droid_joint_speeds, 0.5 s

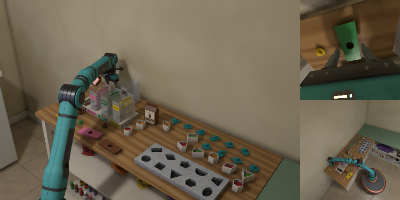R joints -44 29 66 0 84 -156, 697 613 48, -1 0 -100, 35 -94 0, 65. Base. Camera -104 -1220 1103, 45 74 -50, 86 -51 2

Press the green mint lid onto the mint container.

[0.00, 0.00, 0.05, 0.00, -0.05, 0.00, 0.41, 0.000, 0.000, 0.000]
